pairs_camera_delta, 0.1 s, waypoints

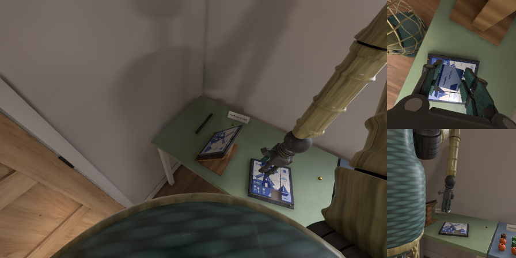R 348 178 767, -13 58 80, 41 -71 57, 49. Camera 882, 0 -64 -77

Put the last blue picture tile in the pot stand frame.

position x=+50 y=+78 z=+0 rotation rx=-0.8 ry=-1.8 rz=-4.2 grip=-5
